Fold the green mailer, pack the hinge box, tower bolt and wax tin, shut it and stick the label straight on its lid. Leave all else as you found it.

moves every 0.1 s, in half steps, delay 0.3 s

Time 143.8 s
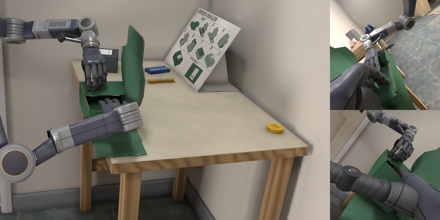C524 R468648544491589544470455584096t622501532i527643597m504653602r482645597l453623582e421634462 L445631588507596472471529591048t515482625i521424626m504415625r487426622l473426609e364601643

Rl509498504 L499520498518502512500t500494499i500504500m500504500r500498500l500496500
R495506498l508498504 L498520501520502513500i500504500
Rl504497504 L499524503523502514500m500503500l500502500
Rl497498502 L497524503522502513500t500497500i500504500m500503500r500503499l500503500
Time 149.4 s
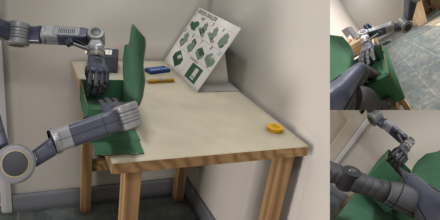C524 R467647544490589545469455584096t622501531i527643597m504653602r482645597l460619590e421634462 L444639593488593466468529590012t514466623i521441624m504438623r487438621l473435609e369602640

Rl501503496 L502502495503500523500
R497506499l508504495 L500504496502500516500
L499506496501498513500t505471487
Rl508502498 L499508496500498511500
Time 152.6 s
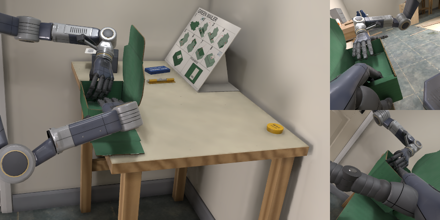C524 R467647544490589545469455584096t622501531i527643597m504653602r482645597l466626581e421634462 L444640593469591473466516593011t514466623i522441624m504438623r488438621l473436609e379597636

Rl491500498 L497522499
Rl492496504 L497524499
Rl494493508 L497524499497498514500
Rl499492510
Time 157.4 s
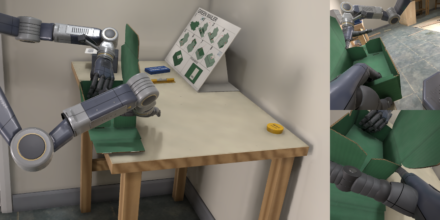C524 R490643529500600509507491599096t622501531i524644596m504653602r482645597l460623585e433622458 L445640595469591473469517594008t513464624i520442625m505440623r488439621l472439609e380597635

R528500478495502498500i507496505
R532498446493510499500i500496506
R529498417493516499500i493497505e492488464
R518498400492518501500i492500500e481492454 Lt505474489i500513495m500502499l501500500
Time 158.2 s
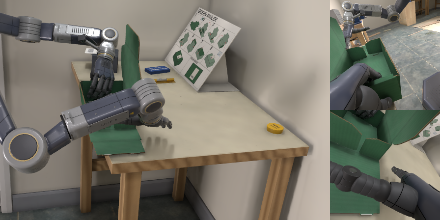C524 R497642506501600503520497598096t622501531i527641600m504653602r482645597l460623585e430619450 L445640594469591474469516594008t513464624i521442625m505440623r488439621l473438609e380597635

R446500461508478499500
R461502477506482500500i500502497
R477502490503490501500
hold
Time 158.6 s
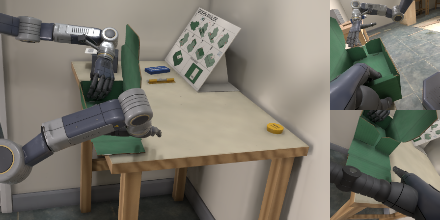C524 R488642493502600507509492599096t622501531i527645596m504653602r482645597l460623585e421623444 L445640594469591474469516594008t513464624i521442625m505440623r488439621l473438609e380597635

Ri500503497
hold
Ri500502497
Ri500498502
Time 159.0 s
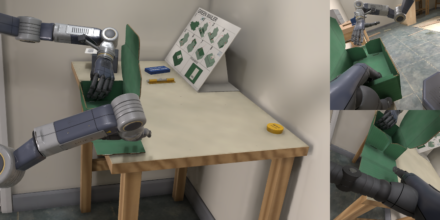C524 R485643492501600509505491599096t622501531i527644596m504653602r482645597l460623585e419624444 L445640594469591474469516594008t513464624i521442625m505440623r488439621l473438609e380597635

hold
hold
Ri500499501
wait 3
R501498502500498500500 L490524497 B501502498
L487524494496496517500 B503505495
R500500500500498500500 L483524494496494517500 B505507493
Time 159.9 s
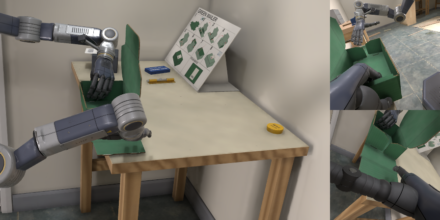C524 R485643492501600509505491599096t622501531i527643597m504653602r482645597l460623585e420624444 L445640594469591474469516594008t513464624i521442625m505440623r488439621l473438609e380597635

R500500500500496500500e504492494 L481524495 B506509491
R504500499500496500500 L480524493498494516500 B506510490
R503500497500496500500 L477524492 B507511489
R501500497500496500500 L477524492496494517500 B507512488
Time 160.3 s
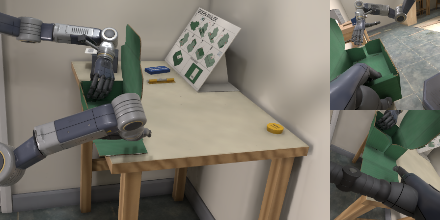C524 R485642492501600509505491599096t622501531i527643597m504653602r482645597l460623585e419623445 L445640594469591473469517594008t514464624i521441625m505440623r488439621l473438609e381599639

R502500499500496500500 L477524492496494517500e490512502 B507512488
R500498500500496500500 L477524492498494516500e492510501 B507511490
R501498497498496501500 L480524493498496516500e495512498 B506509491
R501500497498496501500 L483524496496496517500t505474488i499515494m500503499r500502500 B505507492
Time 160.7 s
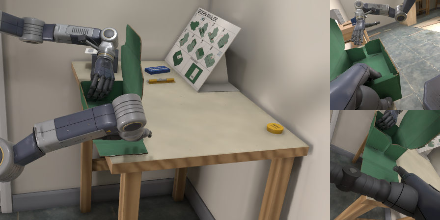C524 R485642492501600509505491599096t622501531i527643597m504653602r482645597l460623585e418622448 L445640594469591473468517593008t514463624i521441625m505440623r488439621l473438609e381600646

L486524497 B503505495
B502503498
L492524501498498516500
hold
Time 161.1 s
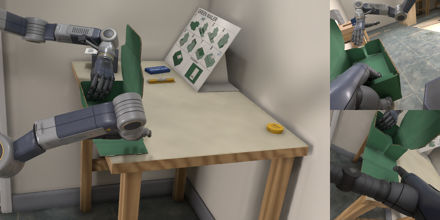C524 R485642492501600508505492600096t622501531i527643597m504653602r482645597l460623585e417622450 L445640594469591473469517593008t514463624i520441625m505440624r488439621l473438609e382601650

hold
hold
R501500502
hold
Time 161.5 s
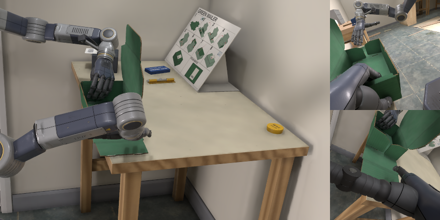C524 R485642492501600508505492600096t622501531i527643597m504653602r482645597l460623585e417622450 L445640594469591473469517593008t514463624i520441625m505439624r488439621l473438609e382601650

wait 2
Re498490490 L501500502500500500500
Re495474472
Re494460459 Lt504474488i500516494m500504499r500503499
Re496454457
Re497450460
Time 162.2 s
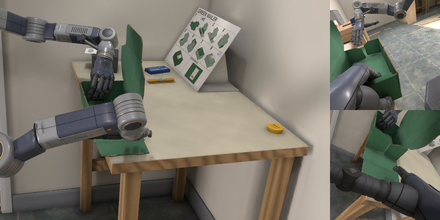C524 R485643492500600508505492600096t622501531i527643597m504653602r482645597l460623585e417619447 L446640594471592474469517594006t514462623i520441625m505440623r488440621l473438609e381601651

Re499446464
Re500442468 Lt504476489
Re502442473 Lt504477490
Re504440477 Lr500501500
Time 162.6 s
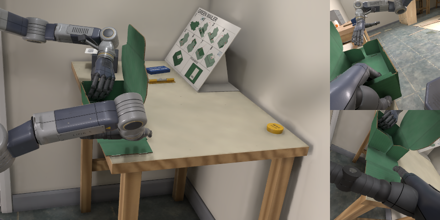C524 R485642492501600508505492600096t622501531i527643597m504653602r482645597l460623585e416608438 L446640594470592474469517593005t514462623i521442625m505441624r488441621l473438609e382601651

Re507434480 Li499515495
Re509436486 Lt503478491i499514495m500502499
Re510440492
Re511438496 Lt503479491i500513495
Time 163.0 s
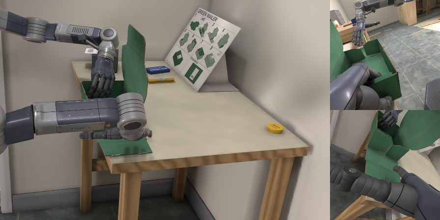C524 R485643492501600508505492600096t622501531i527643597m504653602r482645597l460623585e416594432 L446640594470592473469517593005t514462623i521442625m505441624r488441621l473438609e382601651

R486500501502502499500e499452492 L494510502499500507500t503480492l499500500
R465500503 L493520505498498512500t503481492m500501499
R433498505504506500500 L493522505498498512500t503481493i500512496
R402500507508512499500e408504459 L493524505m500501500
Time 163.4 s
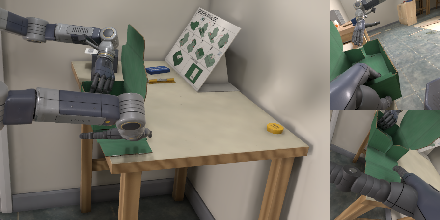C524 R484643492501600509506491599096t622501531i527643597m504653602r482645597l460623585e417581430 L446640594469591473469517593006t514462623i520442625m505441624r488441621l473438609e382601651

R383500508508514499500e387500459
R376498508508514499500e378502469 L493522505499500513500
R390498510508512499500e387500481
R411498514508508499500e418466490 L494522507t503483493i500511496l501500500
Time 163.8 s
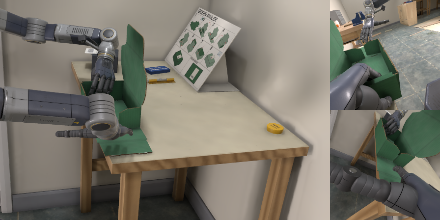C524 R461642493503599514515486598096t622501531i527643597m504653602r482645597l460623585e398581422 L446640594470591473468517593006t514462624i521442625m504441624r488441621l472438609e382601650

R424498515506506500500e461394498
R430500519505508502500e491364510 L497522508t503485494i500510496
R437502536504512500500e502400516 L497522510
R447504556504514499500e506454510 L497522510t503483493i499511496
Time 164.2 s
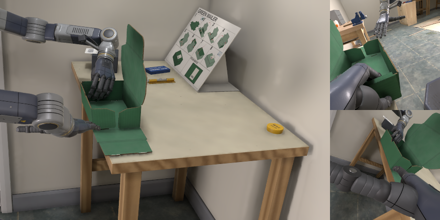C524 R443642496505598519521481596096t622501531i527643597m504654602r482645597l460623585e380570419 L446640594470591473469517593006t514462624i521442626m504440624r488441621l472438609e382601650

R462506571504514500500e527486502 L498522512t503482493i499512496
R472506582504514500500e557502503 Lt503481492i499513496m500502499
R478506586504514499500e589500512 Lt503480492m500503499
R483504582504512499500 L499522509
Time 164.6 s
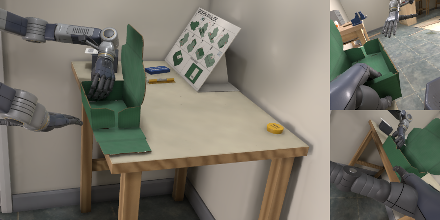C524 R430643509507597521532477592096t622501531i527643597m504653602r482645597l460623585e383556422 L446640595470592473469517594006t514462624i521441625m504440624r488441621l473438609e382601650

R495502569504510499500 Lt503481492
R507502551503508497500
R516502530 Lt503483493m500502499
R521500515 Li499512496
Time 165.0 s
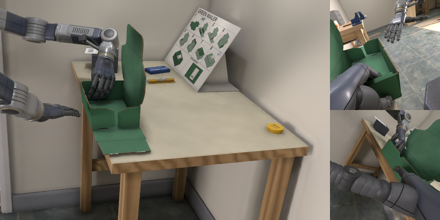C524 R427644525510597523539475588096t622501531i527643597m504653602r482645597l460623585e406554427 L446640595470591473469517594006t515462624i521441626m504441624r488441621l473438609e382601650

R521498509500500500500 Lt502483494
R517500506
R515500505 Lt502484494
R510500504e499506498
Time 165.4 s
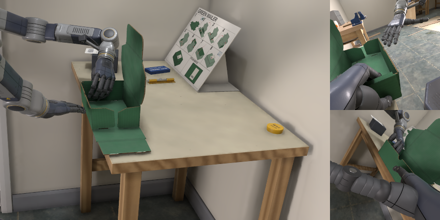C524 R431644528511597524540474588096t622501531i527643597m504653602r482645597l460623585e415554432 L446640595470592473469517594006t515462624i521441626m504440624r488441621l473438609e382601650

R506500504e497508497 Lt502485494i499511496m500501500
hold
R503500503 Lt502486495r500501500
Rr499500500
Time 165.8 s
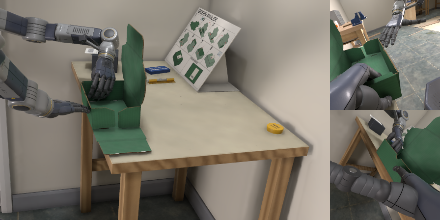C524 R433644528511597524540474588096t622501531i527643597m504653602r483645597l460623585e415554432 L446640595470591473469517594006t515462624i521441626m504440624r488441621l473438609e382601650

Rl499500500 L497522510499496513500
Rr498500501
Rr498499502
Rl499500500
Rr498500500
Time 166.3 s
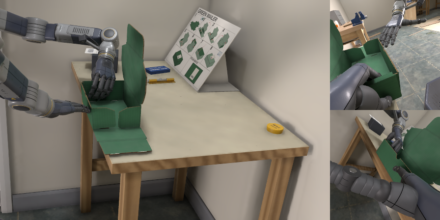C524 R433644529511596524540474588096t622501531i527643597m504653602r483645598l460623585e415555432 L446640595470591473469517593006t514462624i520441626m504440624r488441621l473438609e382601650

Rr498504495
R501500502r499504495l499501499 L497524508
R501498502r500504495
Rr500504495l501500500 L497526508
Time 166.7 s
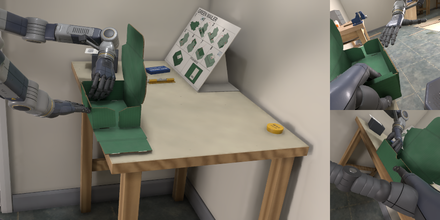C524 R433644528511596524540474588096t622501531i527643597m504653602r482644599l460623585e415555432 L446640595470591473469517593006t514462624i520441626m504440624r488441621l473438609e382601650

R501498504r500504495l501501499
Rr499504495l501501498
Rr498503495l500499500 L497528508
Rr497503495l500500499
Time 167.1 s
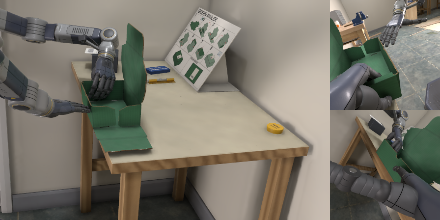C524 R433644528511597524540474588096t622501531i527643597m504653602r483647595l460623585e415554432 L446640595470591473468518593006t514462624i520441626m504440624r488440621l473438609e382602650

Rr495503495l499503496
Rr495503495l499503496
Rr494503495l499503496
Rr495503495l500499500
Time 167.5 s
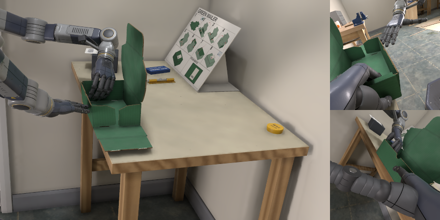C524 R433644529511597524540474588096t622501531i527643597m504653602r483648594l460623586e415554432 L446640595471592472468518593006t514462624i520441626m504440624r488440621l473438609e382602650

Rl500498502 Lt501492497i500506498
Rr497503494 Lt500499500i500501500m500501500r500501500
Rr498503494 L497530508t500499500i500501500m500501500r500501500
Rr500503494 L497532508t500499500i500501500m500501500r500501500
